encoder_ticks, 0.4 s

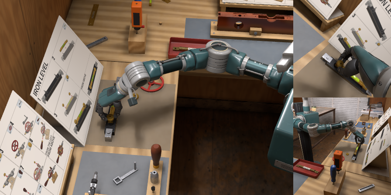R joints 90 6 -80 61 68 -65 29, 686 132 62, 0 0 -100, 87 48 0, 19, tips 13 30 124, 25 65 126, 6 64 125, -9 40 61, -21 40 55. Torso joints 570. Base. Camera 29 1102 1426, 31 -60 -74, -89 -45 -1
3070,2112,1136,2744,2818,1304,2374,19,13,30,124,25,65,126,6,64,125,-9,40,61,-21,40,55,570,0,0,2048

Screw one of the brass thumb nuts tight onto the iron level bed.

3088,2020,1109,2699,2645,1111,2821,6,12,29,124,25,65,126,6,64,125,-9,40,62,-21,39,55,569,0,0,2048
